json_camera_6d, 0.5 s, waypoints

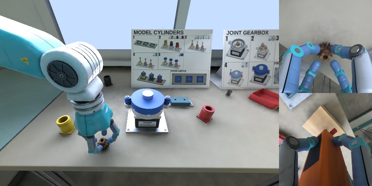R 550 19 234, 2 82 57, -97 15 -18, 35, tips 0 -24 122, 23 0 122, 0 24 123, -25 0 123. L -106 131 298, -1 82 57, 0 -57 82, 30, tips 0 22 123, 21 0 123, 0 -22 123, -21 0 123. Base. Head 0 35. Camera 1160, 0 -82 -58
{"right": {"position": [0.550, 0.019, 0.234], "rotation": [0.232, 0.552, -0.801, -0.973, 0.146, -0.181], "gripper": 0.035, "thumb": [0.000, -0.024, 0.122], "index": [0.023, 0.000, 0.122], "middle": [0.000, 0.024, 0.123], "ring": [-0.025, 0.000, 0.123]}, "left": {"position": [-0.106, 0.131, 0.298], "rotation": [-1.000, -0.007, -0.002, 0.002, -0.566, 0.824], "gripper": 0.030, "thumb": [0.000, 0.022, 0.123], "index": [0.021, 0.000, 0.123], "middle": [0.000, -0.022, 0.123], "ring": [-0.021, 0.000, 0.123]}, "base": [0.000, 0.000, 0.000], "head": [0.001, 0.613]}

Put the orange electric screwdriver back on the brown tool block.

{"right": {"position": [0.549, 0.022, 0.236], "rotation": [0.232, 0.552, -0.801, -0.973, 0.146, -0.181], "gripper": 0.022, "thumb": [0.000, -0.023, 0.122], "index": [0.022, 0.000, 0.122], "middle": [0.000, 0.023, 0.123], "ring": [-0.024, 0.000, 0.123]}, "left": {"position": [-0.106, 0.135, 0.301], "rotation": [-1.000, -0.006, -0.003, 0.001, -0.567, 0.824], "gripper": 0.021, "thumb": [0.000, 0.017, 0.123], "index": [0.016, 0.000, 0.123], "middle": [0.000, -0.018, 0.124], "ring": [-0.016, 0.000, 0.123]}, "base": [0.000, 0.000, 0.000], "head": [0.004, 0.612]}
